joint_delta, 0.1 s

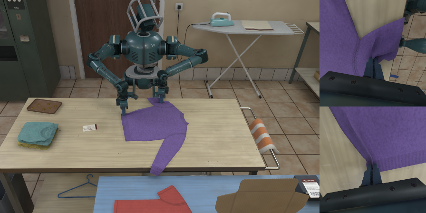R joints 98 22 -109 72 102 -77 -53, 556 -125 878, 0 0 -100, 98 18 0, 4. L joints 105 36 -114 111 97 -72 -29, 416 131 879, 0 1 -100, -98 18 0, 3. Torso joints 341. Base. Camera 2067 26 2050, -80 5 -59, 3 100 3

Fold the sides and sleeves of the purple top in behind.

R512516501546497499549498 L512513506525506490491497
